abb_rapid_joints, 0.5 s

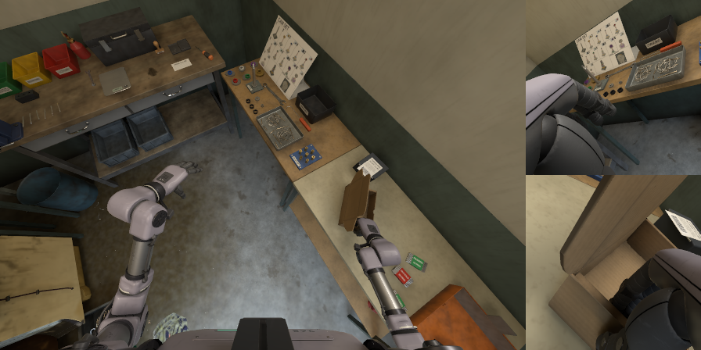R joints -31 28 94 13 -27 20, 285 -445 43, 0 0 -100, 99 -13 0, 5, tips 15 37 124, 21 58 125, 5 55 125, -11 52 122, -29 52 109. L joints -11 25 134 32 -71 -5, 429 271 309, 19 -8 -98, -89 41 -20, 96, tips 15 12 123, 26 -105 124, 5 -106 125, -16 -106 122, -40 -102 103. Torso joints 684. Base. Head 0 69. Camera 216 0 931, 36 0 -93, 0 -100 0
T_ROB_R: MoveAbsJ [-31.3,27.6,94.5,12.8,-26.6,19.9], vmax, fine, tool0;
T_ROB_R: g_MoveTo 4.5;
T_ROB_R: Set_thumb [15.4,36.9,124.2];
T_ROB_R: Set_index [21.4,57.7,125.3];
T_ROB_R: Set_middle [5.0,55.1,125.0];
T_ROB_R: Set_ring [-11.2,51.8,121.9];
T_ROB_R: Set_little [-29.1,51.9,109.4];
T_ROB_L: MoveAbsJ [-10.5,24.7,134.2,32.3,-70.8,-4.9], vmax, fine, tool0;
T_ROB_L: g_MoveTo 96.0;
T_ROB_L: Set_thumb [15.0,12.0,123.1];
T_ROB_L: Set_index [25.9,-105.4,124.4];
T_ROB_L: Set_middle [5.0,-106.2,125.3];
T_ROB_L: Set_ring [-16.1,-106.4,121.7];
T_ROB_L: Set_little [-39.7,-102.0,103.2];
Set_torso [684.4];
Set_base [0.0,0.0,0.0];
Set_head [0.1,68.8];

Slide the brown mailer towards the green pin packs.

T_ROB_R: MoveAbsJ [-30.4,41.2,91.0,60.2,-25.3,-28.8], vmax, fine, tool0;
T_ROB_R: g_MoveTo 0.0;
T_ROB_R: Set_thumb [15.8,54.1,117.5];
T_ROB_R: Set_index [20.3,48.4,122.4];
T_ROB_R: Set_middle [5.0,50.7,123.1];
T_ROB_R: Set_ring [-11.3,48.9,120.5];
T_ROB_R: Set_little [-29.3,51.8,109.4];
T_ROB_L: MoveAbsJ [-10.5,24.6,134.2,32.2,-70.9,-4.9], vmax, fine, tool0;
